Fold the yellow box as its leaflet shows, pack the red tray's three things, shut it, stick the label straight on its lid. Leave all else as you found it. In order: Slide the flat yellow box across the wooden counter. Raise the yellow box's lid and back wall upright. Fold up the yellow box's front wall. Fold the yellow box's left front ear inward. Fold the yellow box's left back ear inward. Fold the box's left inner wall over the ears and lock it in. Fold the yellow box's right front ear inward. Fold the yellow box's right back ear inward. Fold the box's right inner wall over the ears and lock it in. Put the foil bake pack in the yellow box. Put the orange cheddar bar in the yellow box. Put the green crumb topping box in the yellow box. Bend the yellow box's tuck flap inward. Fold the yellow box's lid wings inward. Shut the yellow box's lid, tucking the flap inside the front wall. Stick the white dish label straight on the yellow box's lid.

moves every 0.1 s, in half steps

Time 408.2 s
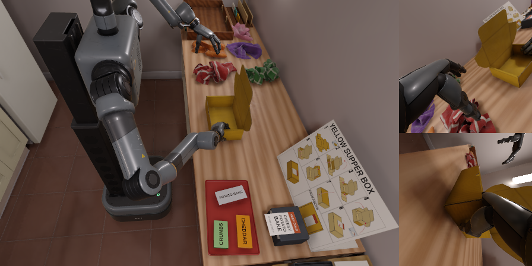C551 R547726426557580517496483598005t516534623i524554625m506557625r486562621e470659329 L523674529516597480405520525096t517512622i529394623m506393625r482393621e418584556

hold
hold
hold
R506502500
hold
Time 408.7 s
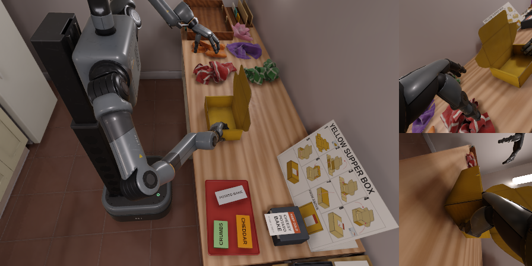C551 R546726426558580516496483598005t517534623i524554625m506557625r486562621e470660329 L522674529516597480405521524096t517512622i529394623m506393625r482393621e418584556

hold
hold
R500498500t502508498i500496499m500497499
Rt499500500i500499500m500499500r500500501
Rt500499500i500501500m500501500r500501500
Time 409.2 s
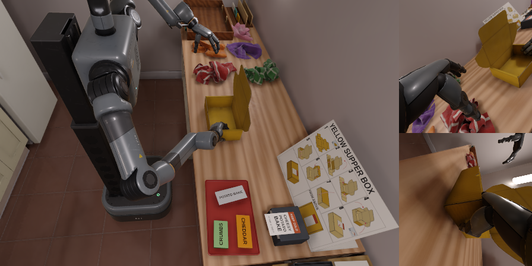C551 R546726426558580516496483598006t517534624i524555625m506558625r486562621e470659329 L522674529516597480405521524096t517512622i529394623m506393625r482393621e418584556

Rt500499500i500502500m500502500r500502500
Rt500498500i500503500m500503500r500503499
Rt500498500i500503500m500503500r500504500
Rt500491500i501511500m500508500r499509500
Rt500487500i501514500m500512500r499513500
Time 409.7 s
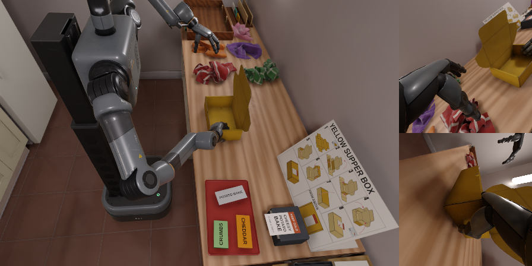C551 R546726426558580517496482598020t516527624i525563625m506564625r485569621e470660329 L522674529516597480405521524096t517512622i529394623m506393625r482393621e418584556

Ri501515500m500513500r499511500
hold
Rr500501500
Rr500498500
hold
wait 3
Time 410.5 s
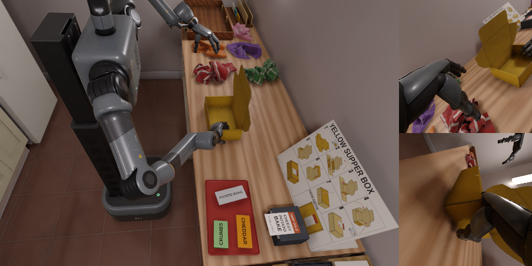C551 R546726426558580517496482598040t516518624i526575625m506575625r485575621e470660329 L522674529516597480405521524096t517512622i529394623m506393625r482393621e418584556

hold
hold
R499500498
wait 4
Re511488498
hold
R500500500e514484498
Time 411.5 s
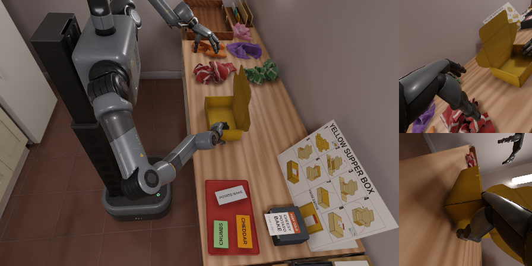C551 R545726426558580516496482598040t516518624i526575625m506575625r485575621e471658329 L522674529516597480405521524096t517512622i529394623m506393625r482393621e418584556

Re516484500
hold
hold
hold
R498470501497498500500i500501500m500501500r500501500
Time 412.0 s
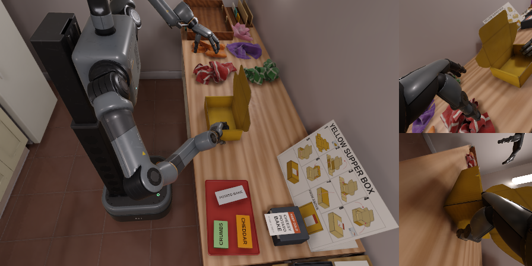C551 R545726426558580516496483598040t516518624i526575625m506575625r485575621e473656329 L522674529516597480405521524096t517512622i529394623m506393625r482393621e418584556

R500442503497494500500t501494500i501507500m500506500r499507500
R501432504497494500500t500488500i501512500m500512500r499512500
R501434502497496500500t500486500i501513500m500513500r499513500
R502440499
R500448494500504500500
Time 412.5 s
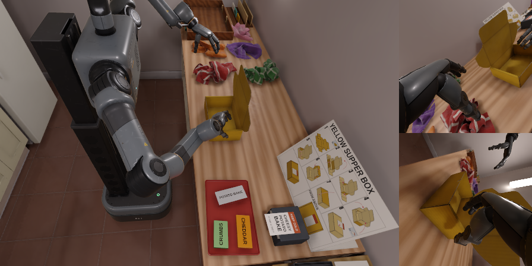C551 R546708426558580516493485599068t516504624i527589625m506589625r484589621e479640325 L522674529516597480405521524096t517512622i529394623m506393625r482393621e418584556

R501466486504514502500
R502484477508526503500
R502496472510532505500
R504500468511534504500
R504502465511536504500
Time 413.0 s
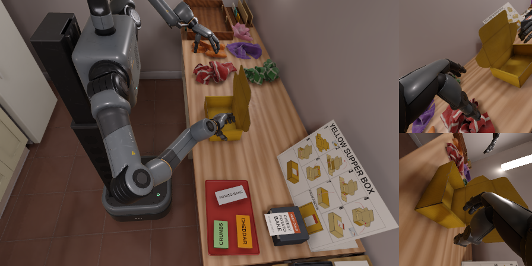C551 R546705419558581508520477595070t516503624i527589625m506590625r484590621e468646322 L522674529516597480405521524096t517512622i529394623m506393625r482393621e418584556

R502502466511536504500
R504502468511536504500
R504502468512538505500
R504502468510536505500
R504502468510536505500e462534512
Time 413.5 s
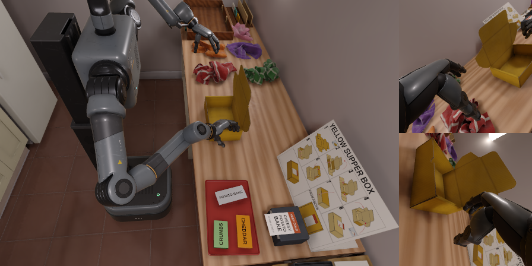C551 R547705410554584497551470580070t516503624i527589625m506590625r484590621e454659323 L522674529516597480405521524096t517512622i529394623m506393625r482393621e418584556

R504502468511536504500e464534513
R504502468511536504500
R504502468510536505500
R504502468510536505500
R504502468511536504500
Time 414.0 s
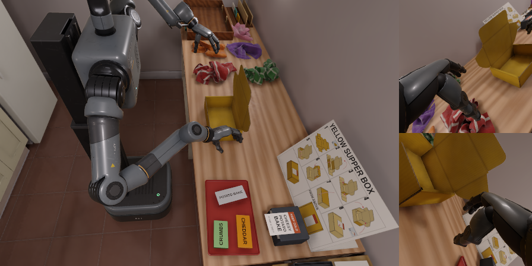C551 R548706400548587488576465554070t516503624i527589625m506590625r484590621e445668328 L522674529516597480405521524096t517512622i529394623m506393625r482393621e418584556

R504502468512536505500
R504500468510536505500
R504500468510536505500
R504502468510536505500
R504502468510536505500
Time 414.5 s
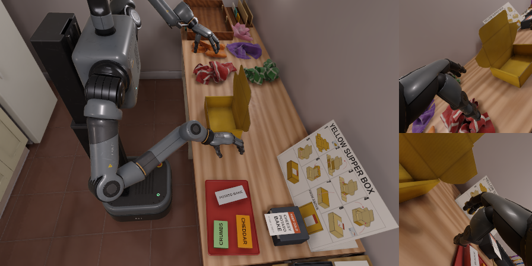C551 R548706391539591482591465521070t516503624i527589625m506590625r484590621e440676335 L522674529516597480405521524096t517512622i529394623m506393625r482393621e418584556

R504502468511536504500e497522524
R505502466512536505500
R505502466511536506500
R504502468510536505500
R504500468510536505500
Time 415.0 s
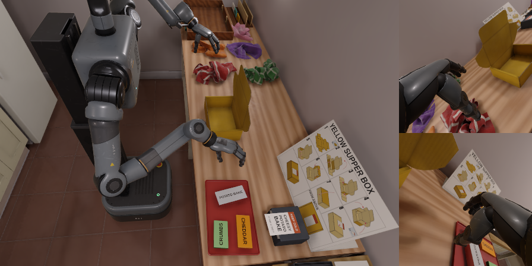C551 R549707382528594481594469485070t516503624i527589625m506590625r484590621e440682342 L522674529516597480405521524096t517512622i529394623m506393625r482393621e418584556

R505500466510536505500
R505502466511536504500
R504502465511536504500e514514522
R504502465511534506500
R504500468511534506500
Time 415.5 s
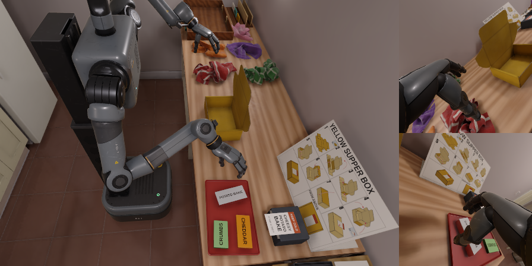C551 R550707372517597484585477452070t516503624i527589625m506590625r484590621e443687349 L522674529516597480405521524096t517512622i529394623m506393625r482393621e418584556

R504502468510536505500
R504502465510536505500
R504500465510536505500
R504502468511536506500
R505502466511536506500
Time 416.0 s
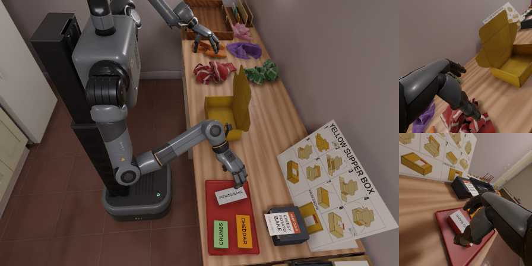C551 R550708363507599489564487424070t516503624i527589625m506590625r484590621e449691357 L522674529516597480405521524096t517512622i529394623m506393625r482393621e418584556

R504502465510536505500
R504502465511536504500
R504502465511536504500e530498513
R504502465510534505500
R502502466510532505500
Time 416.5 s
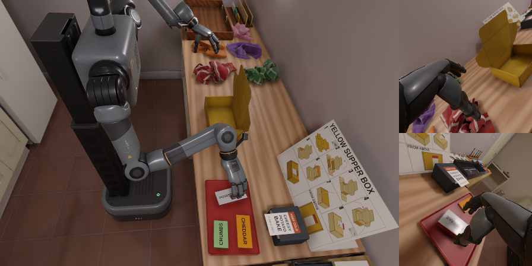C551 R551709354501600498535498406070t516503624i527589625m506590625r484590621e457691362 L522674529516597480405521524096t517512622i529394623m506393625r482393621e418584556

R501500480507520505500
hold
hold
R500500500499500498500
hold
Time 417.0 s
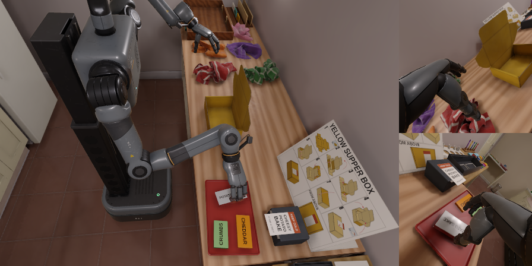C551 R551708352500600500529500404070t516503624i527589625m506590625r484590621e460691364 L522674529516597480405521524096t517512622i529394623m506393625r482393621e418584556

hold
R502528496t500497500i500504500m500503500r500503500
R502554493
R502558493
R502550496
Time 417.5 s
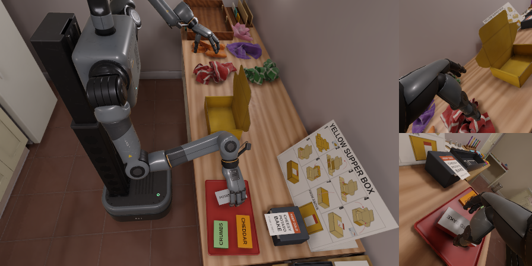C551 R552719351500600500529500404076t516500624i528593625m506592625r483592621e458692364 L522674529516597480405521524096t517512622i529394623m506393625r482393621e418584556

R502542499r500501500
R500534500
R500530500
R500528500
R500518500
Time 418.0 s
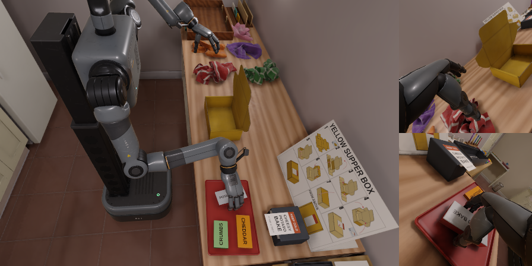C551 R552727351500600500529499404076t516500624i528593625m506592625r483593621e456692365 L522674529516597480405521524096t517512622i529394623m506393625r482393621e418584556

hold
Rm500501500
hold
Rt501502500i500499500m500498500r500497500
Rt501505500i500497500m500495500r501494500
hold
Rt500505500i500497500m500495500r501494500
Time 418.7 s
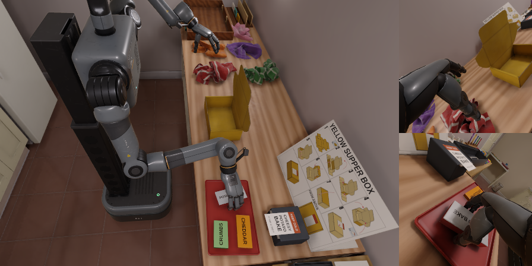C551 R552727351501600499529499404071t517503624i528591625m506591624r484588621e456692365 L521674529516597480405521524096t517512622i529394623m506393625r482393621e418584556

Rt500505500i500497500m500495500r500495500
Rt500505500i500497500m500495500r500495500
Rt500505500i500497500m500495500r500495500
Rt500505500i500497499m500495500r500495500
Rt500505500i500496499m500495500r500495500
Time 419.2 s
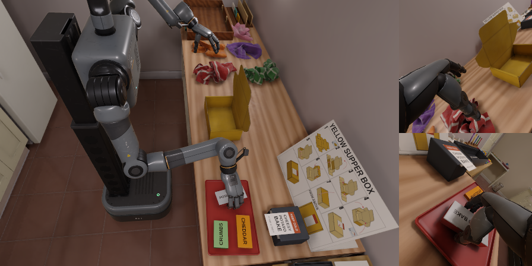C551 R552727351501600500529499404061t517508624i527586625m506585624r484581621e456692365 L521674529516597480405521524096t517512622i529394623m506393625r482393621e418584556

Rt500505500i500496500m500495500r500495500
Rt500501500i499494500m500495500r500501500
Ri499494500m500496500r500501500
Rm500496500
Rt500502500i500500501m500500501
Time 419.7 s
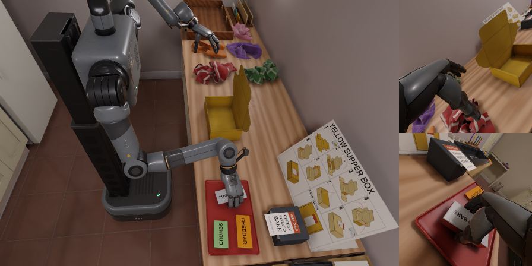C551 R552727351501600500529500404055t517508623i527579624m506579624r484580621e456692365 L521674529516597480405521524096t517512622i529394623m506393625r482393621e418584556

Rt500507500i500499500r500499500
Rt500511500i500497500m500499500
Rt501512499i500495499
Rm500497499r500499500
Rt501511499i499493499m500495499r500498500
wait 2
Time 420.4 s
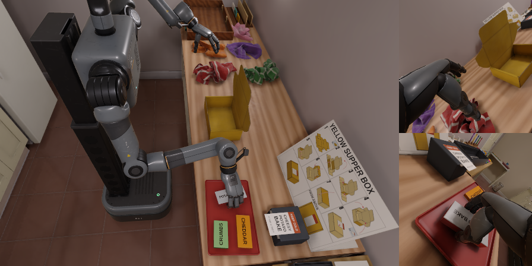C551 R552727351501600500529500404051t517511623i526579624m506579624r485579621e456692365 L521674529516597480405521524096t517512622i529394623m506393625r482393621e418584556

R498478504500498500500
R498452513500496500500e506496492
R496434530500488500500
R494428551500480500500
R491430566500476500500
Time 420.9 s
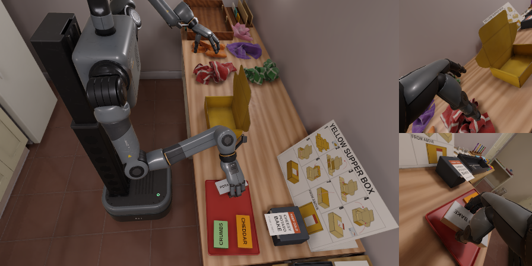C551 R551713359501600500540500408051t517511623i526579624m506579624r485579621e456692365 L522674529516597480405521524096t517512622i529394623m506393625r482393621e418584556

R492436576500472500500
R490450583500468500500
R488464590500466500500e505500506
R488472593500464500500e507500505
R486476594500464500500e509500511
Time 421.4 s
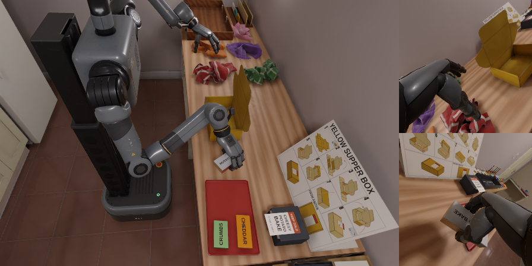C551 R548702383501600500566499425051t517511623i526579624m506579624r485579621e458692367 L522674529516597480405521524096t517512622i529394623m506393625r482393621e418584556

R487478598501464502500e512502516
R489478597500464500500e514500517
R489480597500462500500e517500517
R489484597501464502500e520500520
R490490599501464502500
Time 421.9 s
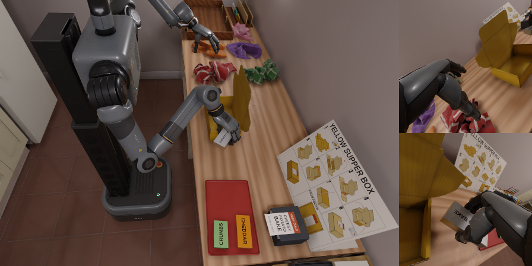C551 R545698410500600500588500452051t517511623i526579624m506579624r485579621e462692371 L522674529516597480405521524096t517512622i529394623m506393625r482393621e418584556

R492496597500462500500
R495502597500462500500
R495502597502464499500
R495504597502464499500
R493504596500464500500e527492525
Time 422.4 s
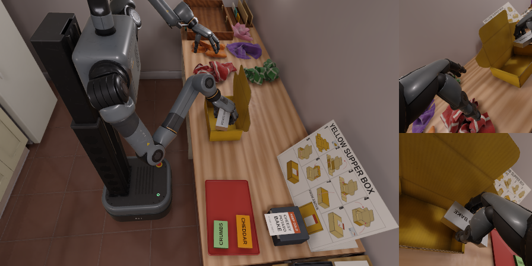C551 R544699437501600499599499485051t517511623i526579624m506579624r485579621e468692378 L522674529516597480405521524096t517512622i529394623m506393625r482393621e418584556

R494506590501466502500e534488515
R496516583501468502500e539482503
R501534562502478499500e527488498
R504550541502486499500e506498498
R505566527501492502500e493504498
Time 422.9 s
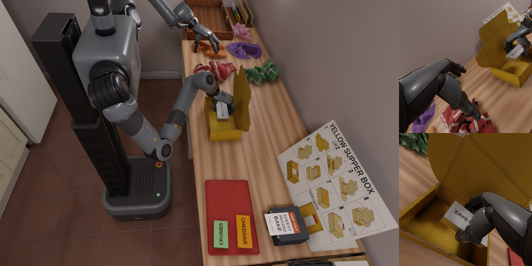C551 R544708455500600500600500508051t517511623i526579624m506579624r485579621e475689380 L522674529516597480405521524096t517512622i529394623m506393625r482393621e418584556

R506570519501496502500
R505568512502496499500
R504560510
R502546506
R501532502
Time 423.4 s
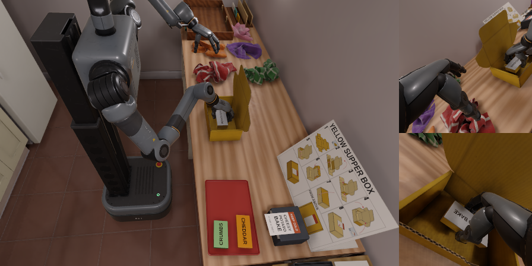C551 R545724458500600500600500510051t517511623i526579624m506579624r485579621e472690381 L522674529516597480405521524096t517512622i529394623m506393625r482393621e418584556

R500528500
R499524498
R499514498
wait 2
R500500500t500508500i500495500m500497500
Rt500503500i500498500m500499500
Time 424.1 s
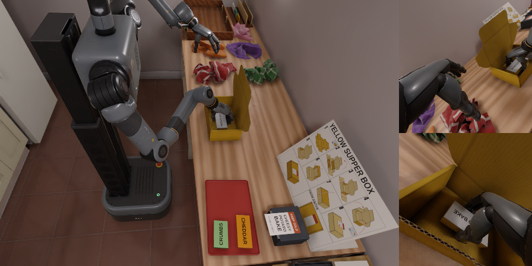C551 R545728458500600500600500510051t517511623i526579625m506579624r485579621e471690380 L522674529516597480405521524096t517512622i529394623m506393625r482393621e418584556

Rt500499500i500501500m500501500r500501500
Rt500499500i500502500r500502500
Rt500498500i500502500m500502500r500503500
Rt500498500i500502500m500503500r500503500
Rt500494500i501506500m500507500r499507500
Ri501506500m500507500r499507500
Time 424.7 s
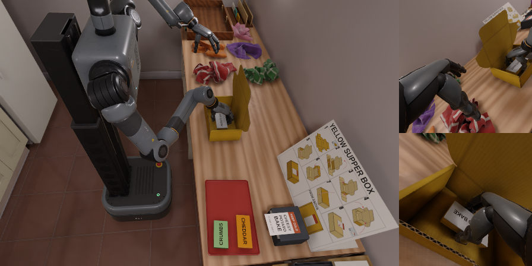C551 R545728458500600500600500510059t517508623i527583625m506583624r484583621e471690380 L522674529516597480405521524096t517512622i529394623m506393625r482393621e418584556

Rt500497500
Ri500502500
Rt500501500i500501500
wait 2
R499468498t500503500i500498500m500499500r500498500
R498434494t500507500i500496500m500498500e514494498
